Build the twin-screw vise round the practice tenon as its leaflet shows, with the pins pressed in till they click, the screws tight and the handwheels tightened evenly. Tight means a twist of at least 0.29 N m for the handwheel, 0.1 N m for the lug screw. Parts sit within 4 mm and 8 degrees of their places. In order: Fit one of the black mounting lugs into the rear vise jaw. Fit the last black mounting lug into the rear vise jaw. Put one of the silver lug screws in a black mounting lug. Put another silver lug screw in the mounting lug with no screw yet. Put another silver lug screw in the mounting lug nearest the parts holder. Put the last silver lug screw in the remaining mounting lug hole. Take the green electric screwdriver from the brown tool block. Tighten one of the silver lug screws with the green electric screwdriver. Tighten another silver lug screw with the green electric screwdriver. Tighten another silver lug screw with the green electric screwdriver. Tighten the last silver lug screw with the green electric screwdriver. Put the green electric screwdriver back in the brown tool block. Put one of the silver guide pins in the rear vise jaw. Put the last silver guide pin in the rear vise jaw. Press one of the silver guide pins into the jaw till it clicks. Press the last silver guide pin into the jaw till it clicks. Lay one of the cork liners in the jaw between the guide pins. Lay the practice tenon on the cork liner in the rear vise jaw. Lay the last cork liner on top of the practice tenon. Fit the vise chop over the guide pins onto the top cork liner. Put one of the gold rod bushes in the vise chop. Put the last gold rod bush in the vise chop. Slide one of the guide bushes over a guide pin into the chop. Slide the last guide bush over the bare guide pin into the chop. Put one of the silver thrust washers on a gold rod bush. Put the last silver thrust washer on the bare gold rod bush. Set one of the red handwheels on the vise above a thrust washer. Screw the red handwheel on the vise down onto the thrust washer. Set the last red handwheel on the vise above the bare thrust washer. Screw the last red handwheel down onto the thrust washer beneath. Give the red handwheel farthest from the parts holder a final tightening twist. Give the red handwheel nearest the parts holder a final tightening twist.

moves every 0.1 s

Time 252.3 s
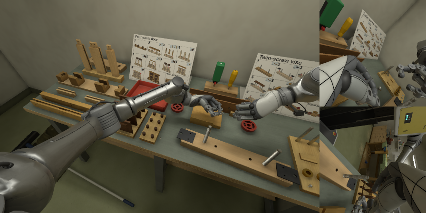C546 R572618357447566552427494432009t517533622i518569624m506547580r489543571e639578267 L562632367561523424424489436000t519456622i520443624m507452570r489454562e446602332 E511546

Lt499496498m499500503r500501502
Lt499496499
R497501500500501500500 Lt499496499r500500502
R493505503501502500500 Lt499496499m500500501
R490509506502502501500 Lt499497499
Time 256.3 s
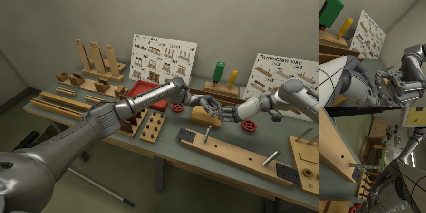C546 R564630366446561558424493436007t517534622i518568624m507547580r490543571e633589272 L562632367561523424424489435000t519456623i519442624m507453573r489455565e446602332 E511546

Lt499497499
Lt499496499
Lt499496499
Lt499496498
Rt500502500i500498500 Lt499497498
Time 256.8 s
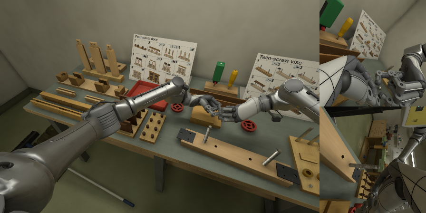C546 R564630366446561558424493436007t517534622i518568624m507547580r490543571e632589272 L562632367561523424424489435000t519456623i519442624m507453573r489455565e446602332 E511546

Rt501505500i501495500 Lt499497499
Lt499497499
Rt501505500i501495500 Lt499496499
Rt501505500i500495500 Lt499496498
Rt500499500i500495500 Lt499496498
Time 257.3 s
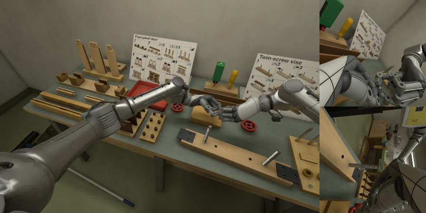C546 R564630366446561558424493436000t518539623i519563625m507547580r490543571e633589272 L562632367561523424424489435000t519456623i519442624m507453573r489455565e446602332 E511546

Rt500502499i500498498m500500499 Lt499497498
R499499499t500503499i500497498m500500497r500500497 Lt499497499
Rt501506498m500500496 Lt499497499
Rt500505499r500500497 Lt499496499
Rt500504499m500500497r500501497 Lt499497499
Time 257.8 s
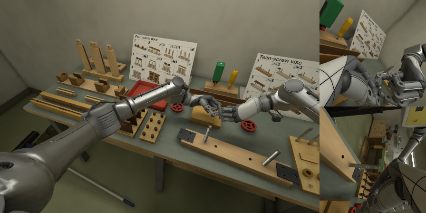C546 R564630366446561558424493436000t518540622i519562624m507547576r490543568e633589272 L562632367561523424424489435000t519456623i519442624m507453573r489455565e446602332 E511546

Rt500503499i501496498 Lt499497499
Rt500503499m500500498 Lt499497499
Ri500497499 Lt499497499
Rt500501500i500499500m500500501 Lt499497499
Rt500499500i500501500m500500501r500500501 Lt499497498
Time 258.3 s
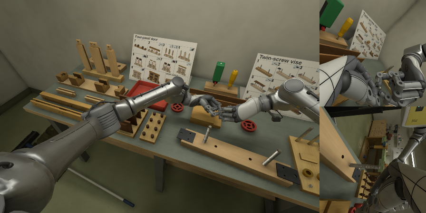C546 R564630366446561558424493436000t518540623i519563624m507547575r490544566e633589272 L562632367561523424424489435000t519456623i519442624m507453573r489455565e446602332 E511546

Ri500501500 Lt499497498
Rt500499500i500501500 Lt499497499
Rt500499500i500501500 Lt499496499
Rt499497500i499503500 Lt499496499
Lt499496498
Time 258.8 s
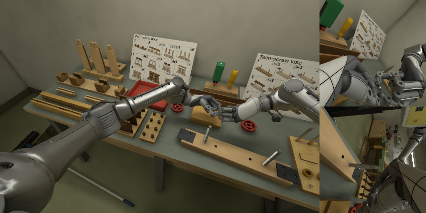C546 R564630366446561558424493436003t517537623i518566624m507547575r490544567e633589272 L562632367561523424424489435000t519456623i519442624m507453573r489455565e446602332 E511546

Rm500500501 Lt499497498
Rm500500502r500499502 Lt499497498
Rt500499500m500500502r500499503 Lt499497499
R499498499m500500502r500499503 Lt499496499
R498498499m500500502r500500502 Lt499496499
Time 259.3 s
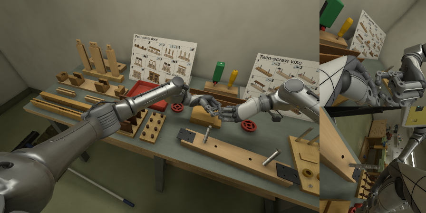C546 R564630366446561558424493436005t517535623i518567624m507547577r490543570e633589272 L562632367561523424424489435000t519456623i519442624m507453573r489455565e446602332 E511546

R498498500m500500502 Lt499496498
Rm500500502r500500501 Lt499497498
Lt499497498
Lt499496499
Rm500501501 Lt499496499
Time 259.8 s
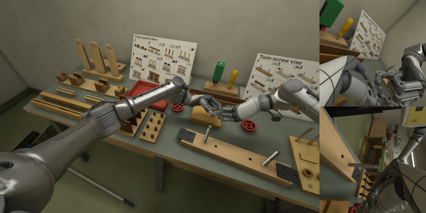C546 R564630366446561558424493436005t517535623i518567624m507546579r490543571e632589272 L562632367561523424424489435000t519456622i519442624m507453573r489455565e446602332 E511546

Lt499496499
Rt500502500i500497500 Lt499497498
Rt501506500i501494500 Lt499497498
Lt499497498
Rt501506500i501494500 Lt499496499
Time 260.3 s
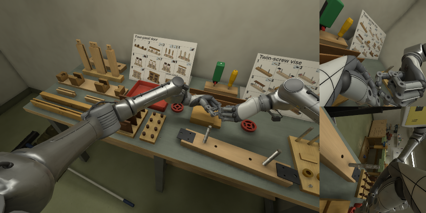C546 R564630366446561558424493436000t518539623i519563625m507547580r490543571e632589272 L562632367561523424424489435000t519456622i519442624m507453573r489455565e446602332 E511546

Rt500502499i500497498 Lt499496499
Rt500503498i500496497m500500498r500500498 Lt499496499
Rm500500496r500500497 Lt499497499
Rr500500497 Lt499497499
R499498499t500503499m500500497r500500497 Lt499497499
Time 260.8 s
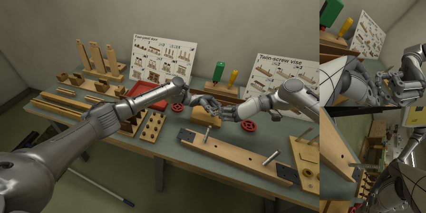C546 R564630366446561558424493436000t518539622i519562624m507547576r490543568e632589272 L562632367561523424424489435000t519456623i519442624m507453573r489455565e446602332 E511546

Lt499497499
Rm500500498r500501498 Lt499497499
Lt499498499i500502499
Lt500499500i500501500
Lt500501500i500499500
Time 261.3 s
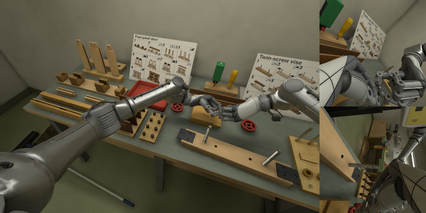C546 R564630366446561558424493436000t518539622i519562624m507547574r490544566e632589272 L562632367561523424424489435000t519456623i519442624m507453573r489455565e446602332 E511546

hold
Lt500503500i500498500m500500501r500500501
Lt499506500i499495500m500501503r500501504
Lt499507500i499494500m500501504r500501505
Lm500501504r500501504
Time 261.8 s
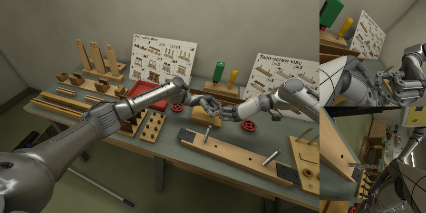C546 R564630366446561558424493436000t518539622i519562624m507547574r490544566e632589272 L562632367561523424424489435002t517463623i519436624m507454577r489456569e446602332 E511546

Lr500501503
Lm500500502
Li500499500m500499502
Lt500501500
L498500499i500499500
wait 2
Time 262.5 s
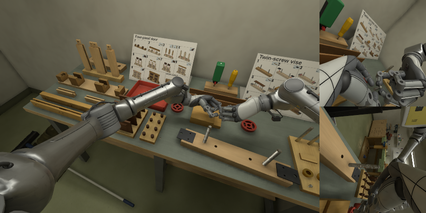C546 R564630366446561558424493436000t518539622i519562624m507547574r490544566e632589272 L562633367561523424424489435005t517465623i519434624m507453580r489457571e446602332 E511546

hold
L496498503
L493498506
L491498509
L490497509
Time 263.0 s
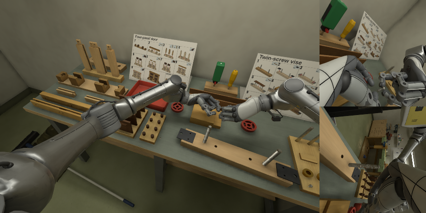C546 R564630366446561558424493436000t518539622i519562624m507547574r490544566e632589272 L560632370561523424424489435006t517465623i519433624m507453580r489457571e447602332 E511546

L487495513
L485493516
L484493517
L485493516
L487494513
